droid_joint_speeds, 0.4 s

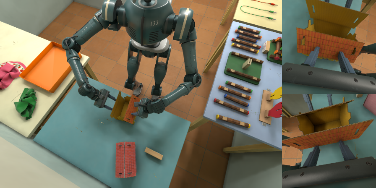R joints 71 41 -86 81 -63 55 -65, 519 -94 84, 0 69 -72, 100 0 0, 57. L joints 49 26 -45 83 -98 80 -52, 517 50 101, 0 -65 -76, -100 1 -1, 55. Torso joints 372. Base. Camera 765 184 945, -39 -14 -91, -27 96 -3

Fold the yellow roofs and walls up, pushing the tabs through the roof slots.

[0.22, -0.20, -0.19, 0.04, -0.12, -0.06, 0.36, 0.48, 0.00, 0.00, 0.00, 0.00, 0.00, 0.00, 0.00, 0.50, 0.000, 0.000, 0.000, 0.000]
